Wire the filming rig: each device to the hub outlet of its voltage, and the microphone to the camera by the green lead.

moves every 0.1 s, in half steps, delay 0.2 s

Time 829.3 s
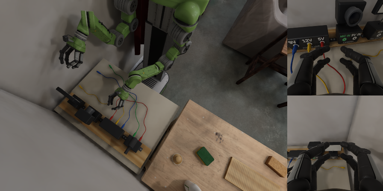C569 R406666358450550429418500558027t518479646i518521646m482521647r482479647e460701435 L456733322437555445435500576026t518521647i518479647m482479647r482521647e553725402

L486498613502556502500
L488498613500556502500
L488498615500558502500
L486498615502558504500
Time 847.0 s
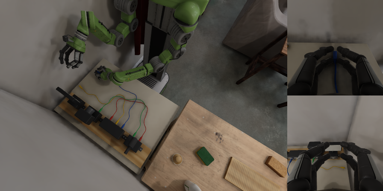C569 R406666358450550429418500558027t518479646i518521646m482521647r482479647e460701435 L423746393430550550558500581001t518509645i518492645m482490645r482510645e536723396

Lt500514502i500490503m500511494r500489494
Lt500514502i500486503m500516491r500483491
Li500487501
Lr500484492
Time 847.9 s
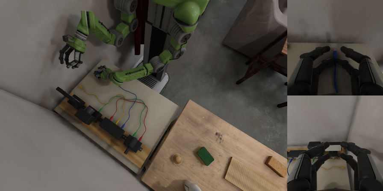C569 R406666358450550429418500558027t518479646i518521646m482521647r482479647e460701435 L423746393430550550558500581026t518521646i518479646m482491644r482509644e536723396

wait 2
L502496500
L502492500
L504486496500496500500
L505482486500488500500
L506480474500480500500
L507478459500468500500
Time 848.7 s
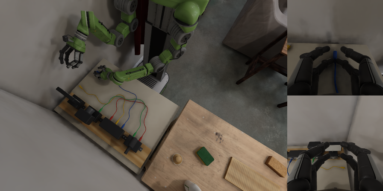C569 R406667358450550429418500558027t518479646i518521646m482521647r482479647e460701435 L423744392429551549556500583026t518521646i518479646m482491644r482509644e536723396

L510480445500458500500
L512484435500450500500
L511488431500444500500
L511490429498442502500
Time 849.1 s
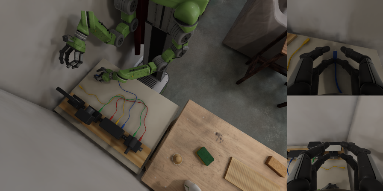C569 R406666358450550429418500558027t518479646i518521646m482521647r482479647e460701435 L425740381419551529533500594026t518521646i518479646m482491644r482509644e541723398

L511494427498442502500
L511494427500440500500
L509494427500440500500
L509496427498440500500
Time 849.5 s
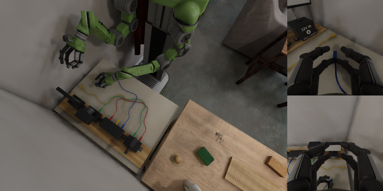C569 R406666358450550429418500558027t518479646i518521646m482521647r482479647e460701435 L427738364414551493491499600026t518521646i518479646m482492644r482509644e547724402

L509494427498440500500
L509494429498442500500
L509496431498444500500
L508496433498448500500
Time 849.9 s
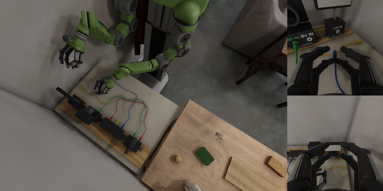C569 R406666358450550429418500558027t518479646i518521646m482521647r482479647e460701435 L429737346425551457450499586026t518521646i518479646m482492644r482509644e546723402

L504496440498456500500
L501498452500466500500
L500498464500478500500
L498498476500488498500
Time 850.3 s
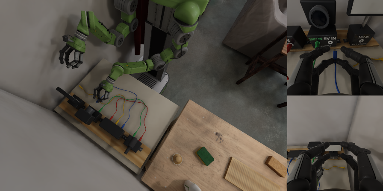C569 R406666358450550429418500558027t518479646i518521646m482521647r482479647e460701435 L430737332444550434423499564026t518521646i518479646m482492644r482509644e537721400

L499498486
L499498492500498500500
hold
hold
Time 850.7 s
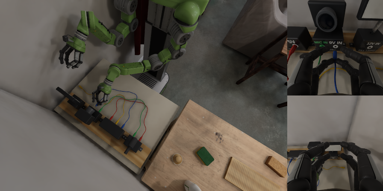C569 R406666358450550429418500558027t518479646i518521646m482521647r482479647e460701435 L430737327450551430418500558026t518521646i518479646m482492644r482509644e532720398

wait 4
L500498500498500500500
L498498498
L496498498
L496498498
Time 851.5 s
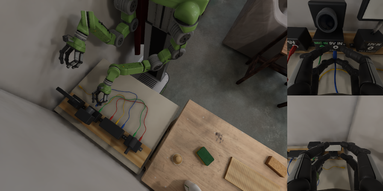C569 R406666358450550429418500558027t518479646i518521646m482521647r482479647e460701435 L429737326450550429418500558026t518521646i518479646m482492644r482509644e532720398

L496500496
L495498492
L495498490
L495498492
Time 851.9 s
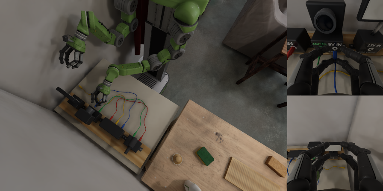C569 R406666358450550429418500558027t518479646i518521646m482521647r482479647e460701435 L428737325450550429418500558026t518521646i518479646m482492644r482509644e530719397

L495498492
L493498490
L493500486
L491500485
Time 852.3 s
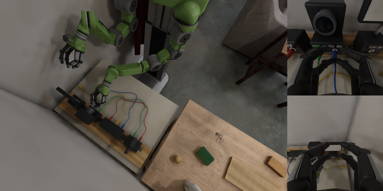C569 R406666358450550429418500558027t518479646i518521646m482521647r482479647e460701435 L427737324451550429418500558026t518521646i518479646m482491644r482509644e529719396

L491498485498500502500
L489498483
L491500485
hold
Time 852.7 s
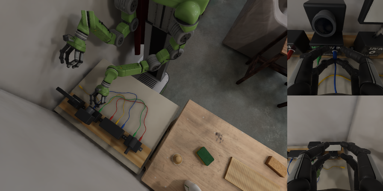C569 R406666358450550429418500558027t518479646i518521646m482521647r482479647e460701435 L426737323451551429418501557026t518521646i518479646m482491643r482509644e527718395

L498498494
L500500498
L502500502
L504500506
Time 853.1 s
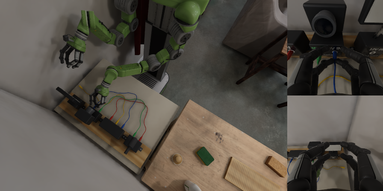C569 R406666358450550429418500558027t518479646i518521646m482521647r482479647e460701435 L426737322451551429418501558026t518521646i518479646m482491644r482508644e527718395

L504498506
L504498504
hold
hold
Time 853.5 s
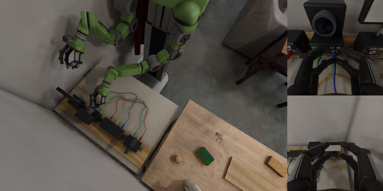C569 R406667358450550429418500558027t518479646i518521646m482521647r482479647e460701435 L426737323450550429418500558026t518521646i518479646m482491644r482508644e528719396

Lm500493501r500508501
Lm500484503r500517503
Lm500482503r500519503
Lm500489502r500511502
Lm500499500r500501500
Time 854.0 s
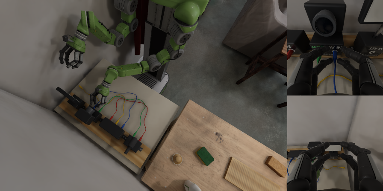C569 R406666358450550429418500558027t518479646i518521646m482521647r482479647e460701435 L426737323450550429418500558026t518521646i518479646m482483646r482517646e528719396

Lr500497500
L502498502m500503500
L506496506
L507492512500502500500
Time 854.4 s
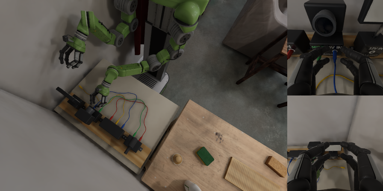C569 R406667358450550429418500558027t518479646i518521646m482521647r482479647e460701435 L426737323450550429418500558026t518521646i518479646m482477647r482522647e528719396

L505490520500506500500
L504488528502512500500
L496490536502522498500
L487492543504532496500
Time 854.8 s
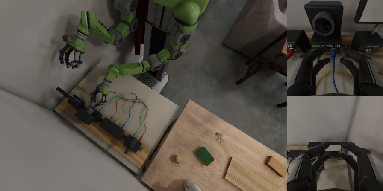C569 R406666358450550429418500558027t518479646i518521646m482521647r482479647e460701435 L427735326448550431420500560026t518521646i518479646m482479647r482522647e530719397

L475496546504542498500
L467498548502550498500
L459498549502556500500
L457500545502558502500
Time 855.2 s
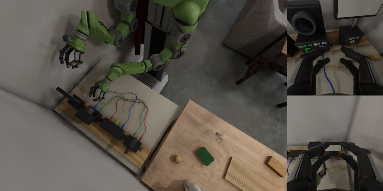C569 R406666358450550429418500558027t518479646i518521646m482521647r482479647e460701435 L422735336433553448439500579026t518521646i518479646m482479647r482521647e534719398

L455502543500558502500
L453502541500558502500
L453500541500558504500
L453500541500558504500
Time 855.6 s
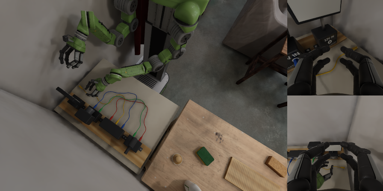C569 R406666358450550429418500558027t518479646i518521646m482521647r482479647e460701435 L412735347418553480476501597026t518521646i518479646m482479647r482521647e532718395

L454502537502556504500
L456502533502552504500
L462506527502544504500
L467510518502536502500
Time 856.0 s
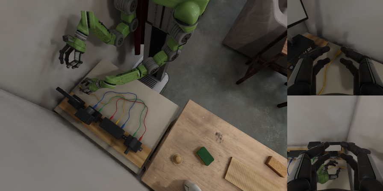C569 R406666358450550429418500558027t518479646i518521646m482521647r482479647e460701435 L401736357415551515518500598026t518521646i518479646m482479647r482521647e523714387

L475514510500524502500
L482514501500514502500
L492512497
L496506496
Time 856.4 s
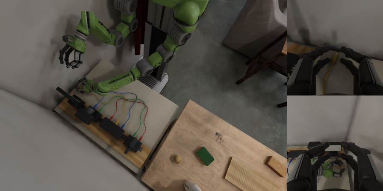C569 R406667358450550429418500558027t518479646i518521646m482521647r482479647e460701435 L394739361420549535540500592026t518521646i518479646m482479647r482521647e512707379

L500506498
Le494502494
L502500500
hold
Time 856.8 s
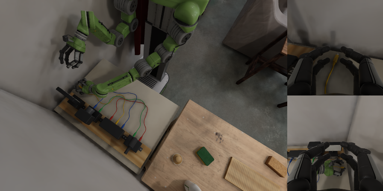C569 R406666358450550429418500558027t518479646i518521646m482521647r482479647e460701435 L393740360420549536541500591026t518521646i518479646m482479647r482521647e509705377

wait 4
L504498500
hold
hold
hold
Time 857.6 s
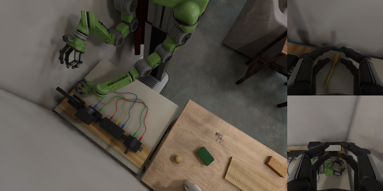C569 R406666358450550429418500558027t518479646i518521646m482521647r482479647e460701435 L393741360420549536541500591026t518521646i518479646m482479647r482521647e509705377

Lt500499500i500501500m500501500r500499500
L502502502500498500500t500491497i500513496m500514495r500486495
L502510502500494500500t500499500i500502500m500502500r500497500
L502516502500492500500t500495498i500508497m500509497r500491497
L500518500500492500500t500484494i500522490m500522490r500478490
L500518500t500499500i500502500m500502500r500498500
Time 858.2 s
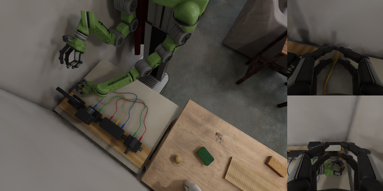C569 R406666358450550429418500558027t518479646i518521646m482521647r482479647e460701435 L393742360420549534538500592016t518517645i518485645m482485645r482515645e509706378

L502512502t500494498i500510497m500510497r500490497
L504510502t500509504i500487506m500489505r500513506
L502504502m500489504r500513505
Lt500507503m500486504r500516505
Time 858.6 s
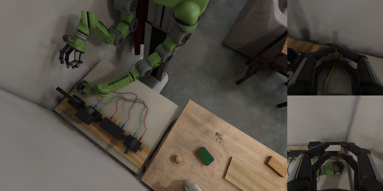C569 R406666358450550429418500558027t518479646i518521646m482521647r482479647e460701435 L392745359419549531536500593000t518510643i518495642m482493643r482506643e510708379

Li500495501m500492502r500507501
L502500502
hold
Lt500497500i500503500m500502500r500498500
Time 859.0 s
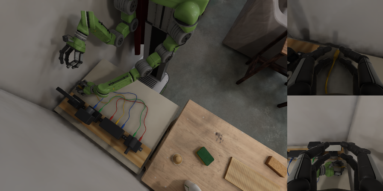C569 R406666358450550429418500558027t518479646i518521646m482521647r482479647e460701435 L392746359419549531536500593018t518517647i518483647m482482647r482519647e510708379

L500500502t500495500i500505500m500505500r500495500
L498498502t500495500
L498498502m500506500r500494500
L498498502t500497499i500505498m500506498r500494498
Lt500490496i500515494m500515494r500485494
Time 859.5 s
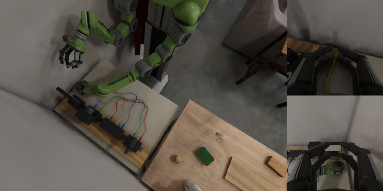C569 R406666358450550429418500558027t518479646i518521646m482521647r482479647e460701435 L392746359419549531536500593010t518513647i518487647m482484647r482516647e510707379

Lt500500501i500500501m500501500r500499500
Lt500503501i500496502
hold
Lm500498501
